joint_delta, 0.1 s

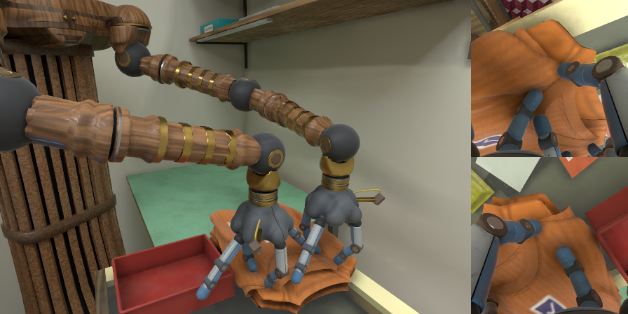R joints 24 79 -104 81 85 -75 -94, 729 -54 942, -5 3 -100, -89 46 6, 36, tips 0 -27 179, 146 0 157, 0 28 179, -145 0 159. L joints 14 74 -89 51 76 -84 -155, 843 91 940, -4 4 -100, 97 -23 -5, 36, tips 0 28 179, 145 0 159, 0 -27 178, -146 0 158. Torso joints 453. Base. Camera 969 -572 1377, -48 83 -28, 87 49 -3

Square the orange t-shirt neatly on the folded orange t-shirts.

R499499499498497502501499t500498501i500500500m500497499r498500498 L498500501497499502499501t500501500i502500499m500500501r500500500 B500500500
